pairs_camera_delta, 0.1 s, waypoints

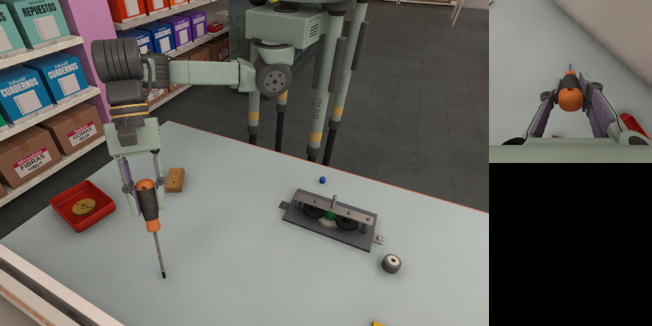R -176 69 523, 13 97 20, -97 17 -20, 30. Base. Camera 520, 0 -78 -63

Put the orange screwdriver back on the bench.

position x=-10 y=+4 z=+41 rotation rx=+7.9 ry=-1.0 rz=+1.9 grip=-30 | base forward=+0 left=+0 turn_left=+0.0
